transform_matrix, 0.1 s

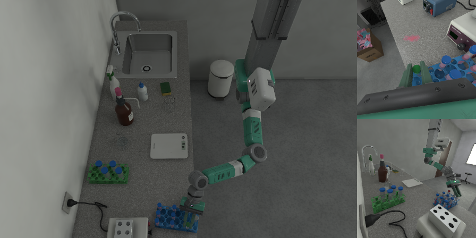R 671 -357 1014, 73 -22 -65, -29 -96 0, 20. Base. Camera 974 -404 2329, -57 1 -82, 1 100 0
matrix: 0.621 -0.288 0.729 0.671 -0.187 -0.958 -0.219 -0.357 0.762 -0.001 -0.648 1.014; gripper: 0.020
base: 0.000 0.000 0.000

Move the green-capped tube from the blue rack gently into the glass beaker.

matrix: 0.620 -0.287 0.730 0.671 -0.186 -0.958 -0.219 -0.357 0.762 0.000 -0.648 1.035; gripper: 0.014
